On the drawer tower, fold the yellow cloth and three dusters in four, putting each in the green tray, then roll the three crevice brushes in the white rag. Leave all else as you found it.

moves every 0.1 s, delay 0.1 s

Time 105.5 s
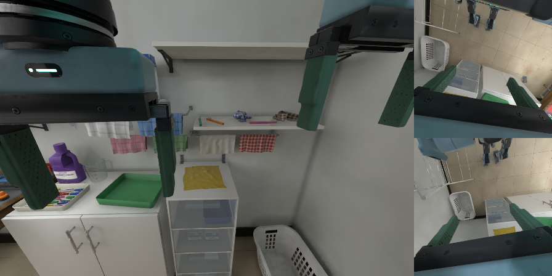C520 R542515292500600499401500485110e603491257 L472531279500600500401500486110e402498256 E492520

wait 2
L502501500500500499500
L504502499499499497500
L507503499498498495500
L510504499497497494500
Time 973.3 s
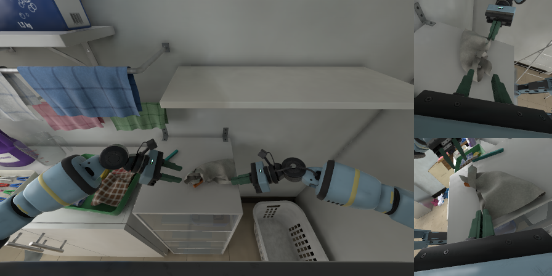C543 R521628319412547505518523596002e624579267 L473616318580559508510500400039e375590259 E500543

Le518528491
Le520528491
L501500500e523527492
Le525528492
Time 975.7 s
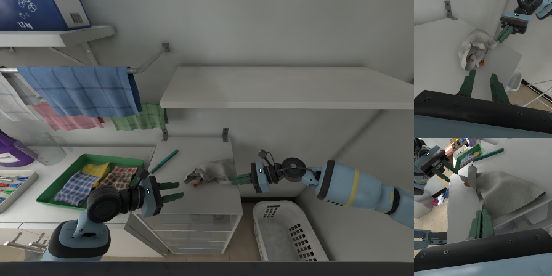C543 R521628319412547505518523596002e624579267 L474621307575551544551500414033e401625221 E500543

L511512505502487498500
L513512505502489498500
L511511506501491499500e529507486
L508508505500493499500e527506489
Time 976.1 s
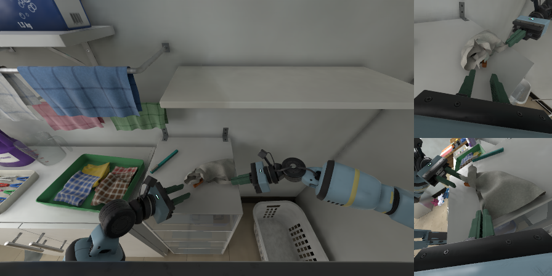C543 R521628319412547505518523596002e624579267 L478626309567547558565500424033e412629212 E500543

L504504503e517503494
Le506501498
hold
hold
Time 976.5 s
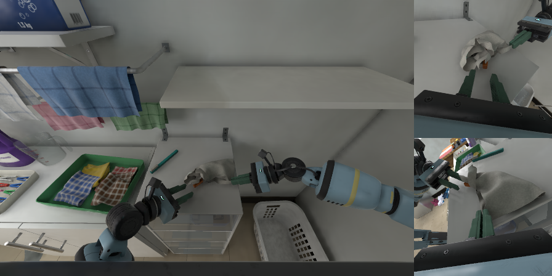C543 R521628319412547505518523596002e624579267 L479628310564547561569499427033e420630210 E500543

L502501502
L505503504
L507503506
L508503508501500501500
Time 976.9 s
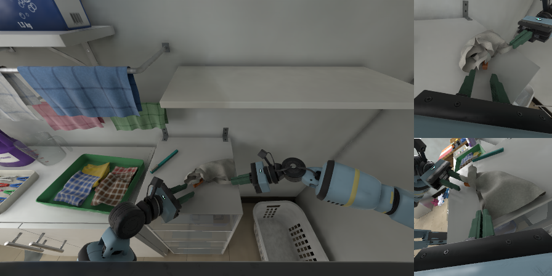C543 R521628319412547505518523596002e624579267 L481629311564547560569499427033e421631210 E500543

L510502510
L511501510
L510500510
L509499509e516502508
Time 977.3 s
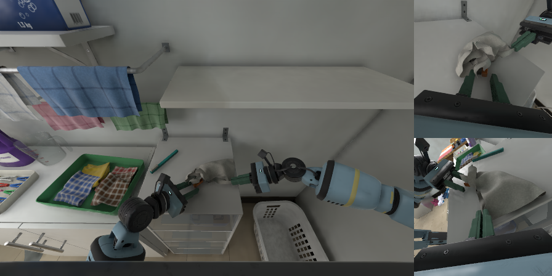C543 R521628319412547505518523596002e624579267 L485629315564547561569501427033e424631214 E500543

L508499507e519502505
L506499506e517501503
Le509501502
hold
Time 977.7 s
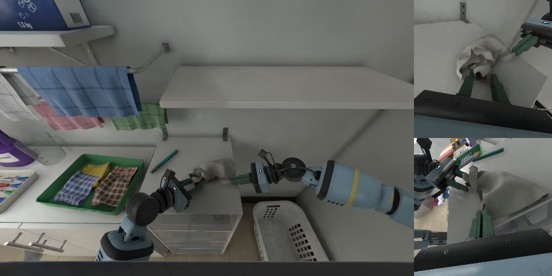C543 R521628319412547505518523596002e624579267 L488629318564547561569500427033e431632217 E500543

hold
hold
L501500500
L501501500500500500467
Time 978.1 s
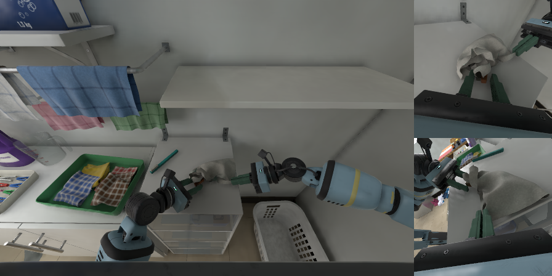C543 R521628319412547505518523596002e624579267 L488629318564547561569501427033e432632217 E500543

hold
hold
hold
hold
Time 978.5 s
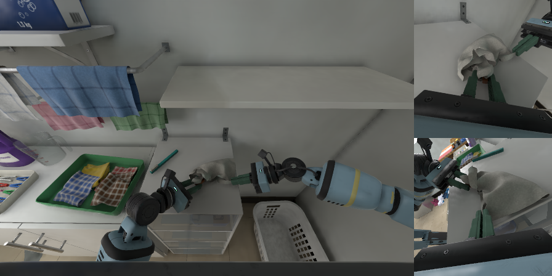C543 R521628319412547505518523596002e624579267 L488629318564547561569501427022e432632217 E500543

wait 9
L499499499
L498499498
L498498498
L497498497499500500500
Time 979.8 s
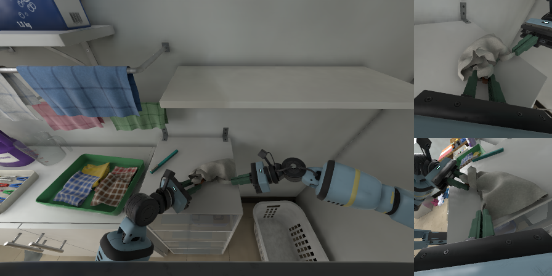C543 R521628319412547505518523596002e624579267 L487629318564547561569501427022e432632217 E500543

L496498496
L496498496
L495498497
L495499497
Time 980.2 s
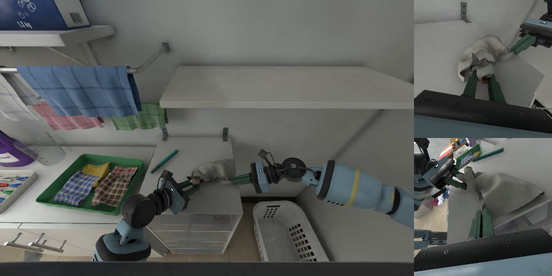C543 R521628319412547505518523596002e624579267 L486628316564547561569500427022e431632216 E500543

L495499497500501499500
L495499497
L495499498500502500500
L495499498
